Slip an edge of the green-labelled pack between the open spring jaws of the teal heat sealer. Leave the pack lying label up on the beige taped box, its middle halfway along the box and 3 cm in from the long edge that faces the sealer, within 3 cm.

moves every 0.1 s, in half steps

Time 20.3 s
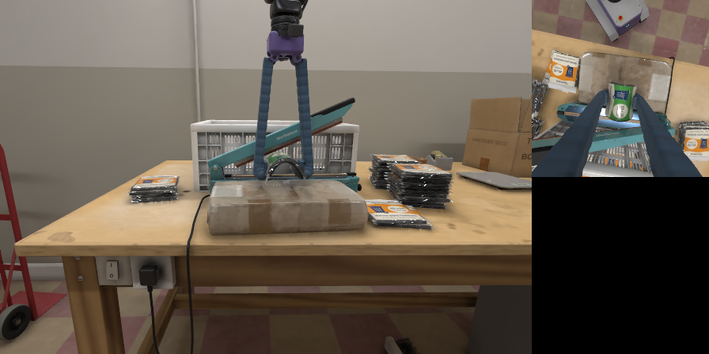C514 R509538422500600499400500490083e532372337

R498504534
R500506524
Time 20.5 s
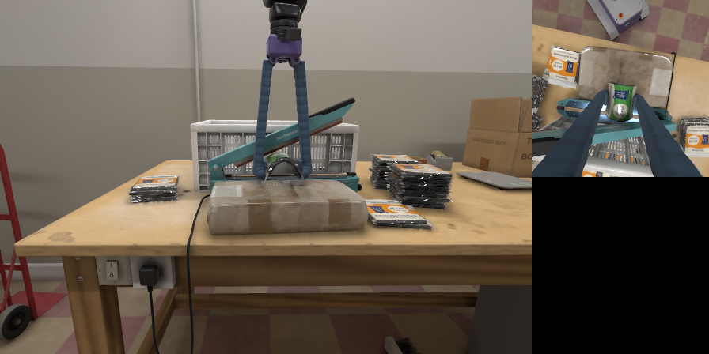C514 R509539426500600499400500490083e532375339

R500506513
R499504506
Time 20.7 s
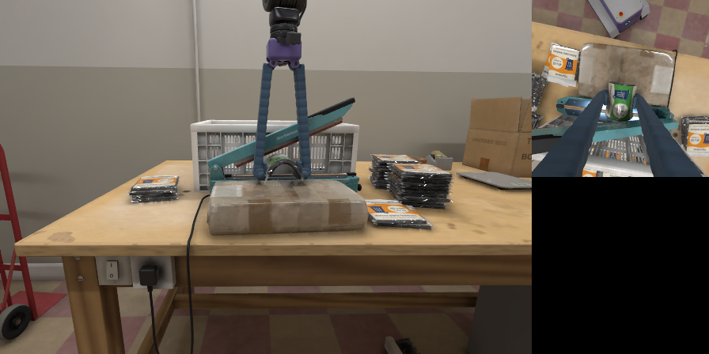C514 R509540428500600499400500490083e532377340

hold
hold
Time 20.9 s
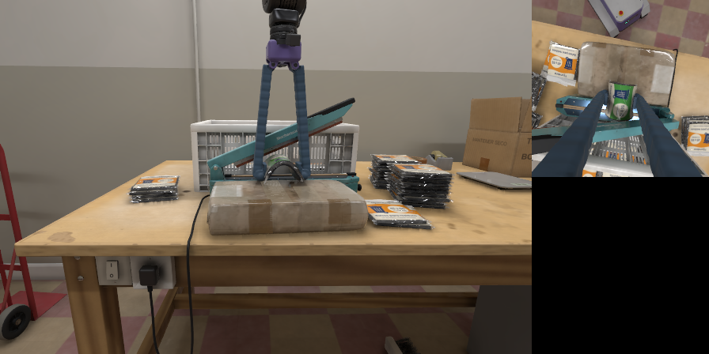C514 R509541428500600499400500490083e532378340

hold
hold
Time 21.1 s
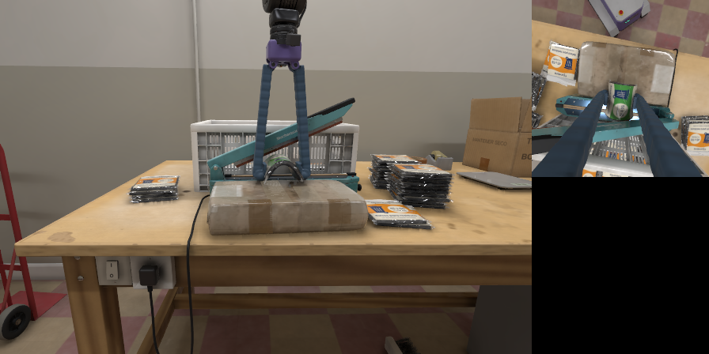C514 R509541428500600500400500490083e532377340

hold
hold
R501496498500500500540
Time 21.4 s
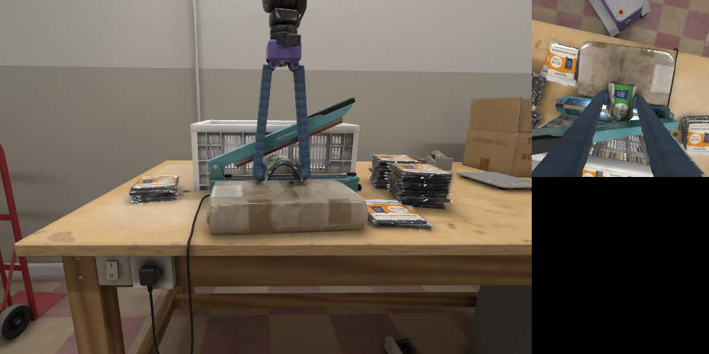C514 R509541428500600500400500490083e532377340

R501496498500500500540
R501496498500500500540
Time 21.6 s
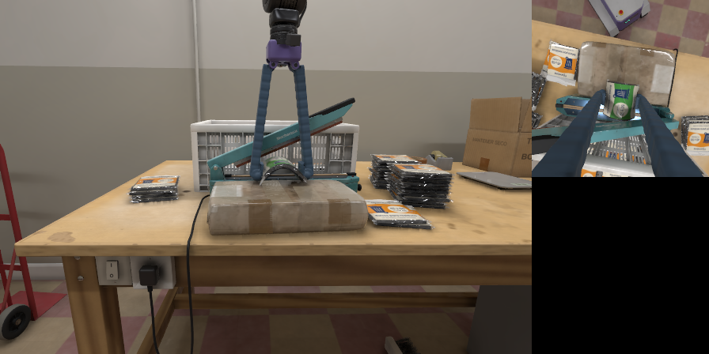C514 R509541428500600500400500490112e532377340

R501496498500500500540
R501498498500500500540
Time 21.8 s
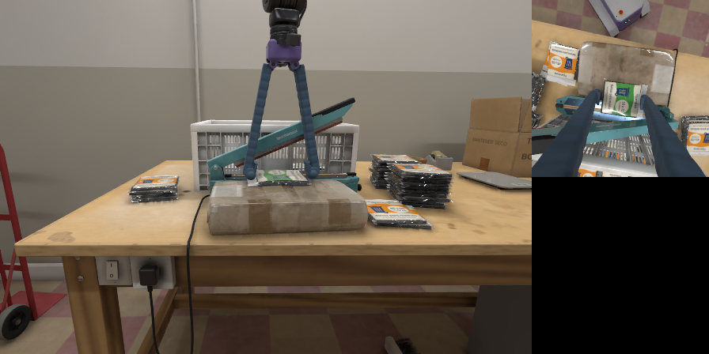C514 R509541428500600500400500490144e532377340

R501498498500500500528
hold
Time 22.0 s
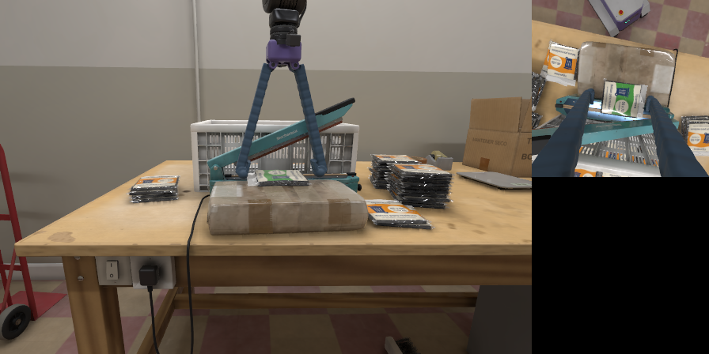C514 R509541428500600500400500490172e532377340

hold
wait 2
R503494499
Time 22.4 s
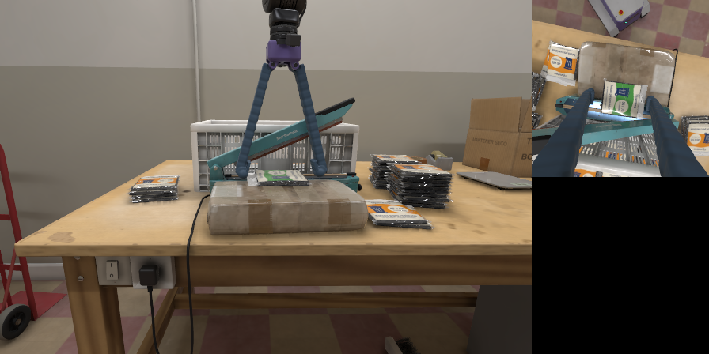C514 R509541428500600500400500490172e532377340

R503488499
R501476498
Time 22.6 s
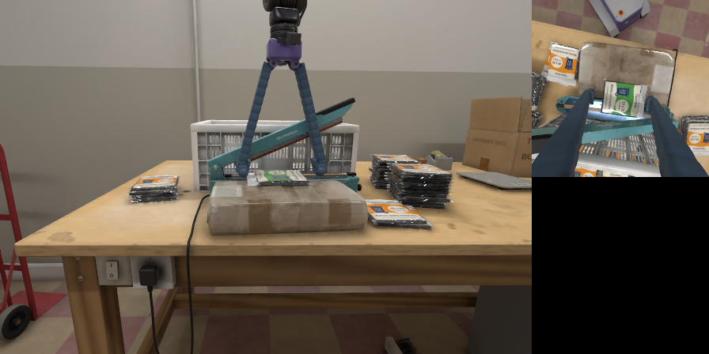C514 R509540428500600500400500490172e532377340

R501458494
R501440487
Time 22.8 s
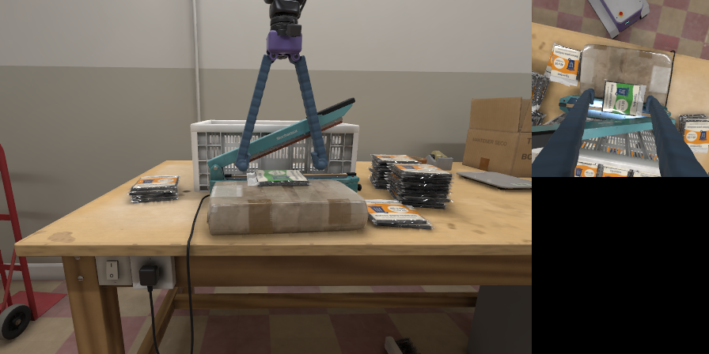C514 R509535427500600500400500490172e533374338

R504424473
R506414459
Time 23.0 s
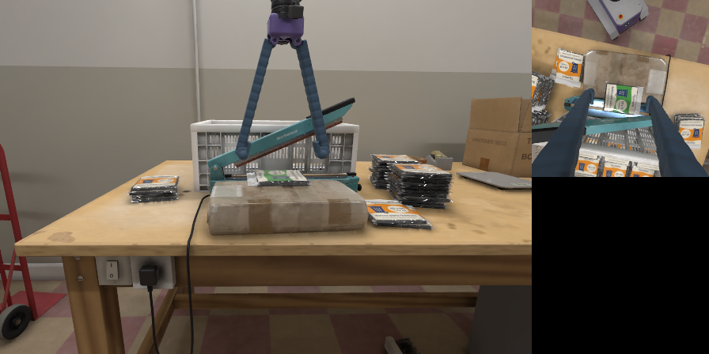C514 R509526424500600500400500490172e533367335

R507420446
R506434443
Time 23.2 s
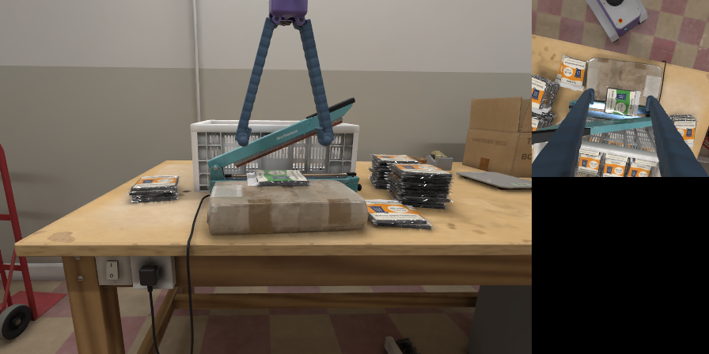C514 R510518418500600501400500490172e534358329

R505456452
R504472467
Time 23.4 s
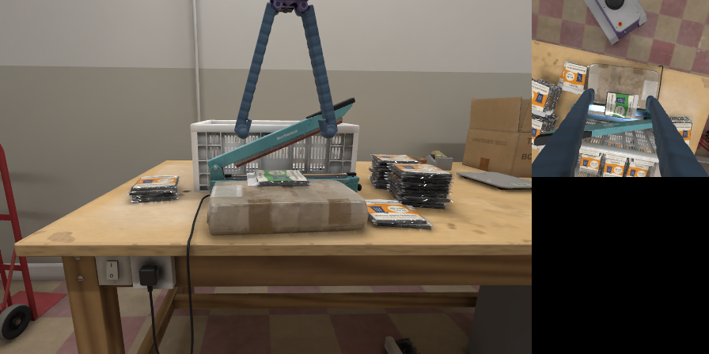C514 R510514413500600501400500490172e535351324

R503486484
hold
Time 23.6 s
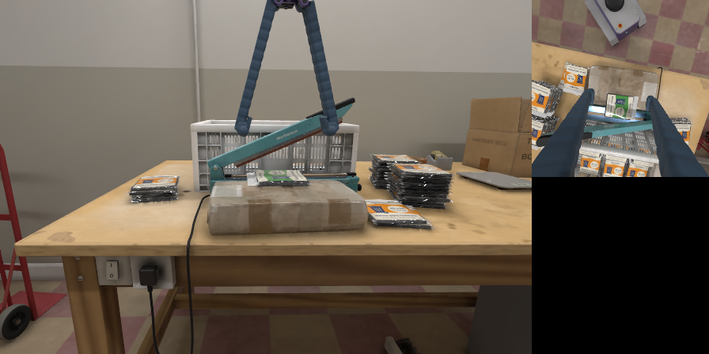C514 R510513412500600501400500490172e535350323

hold
R503498499
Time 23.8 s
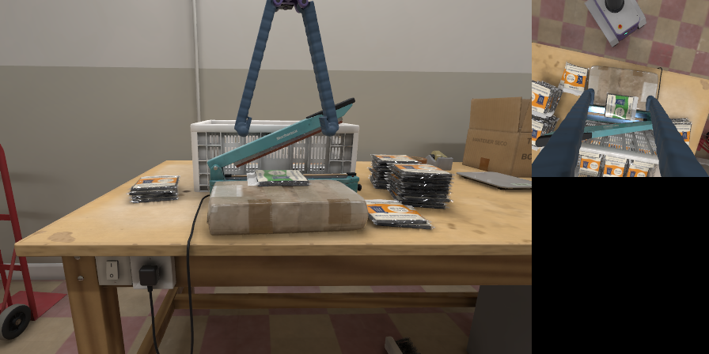C514 R510513412500600500400500490172e535350323

hold
hold
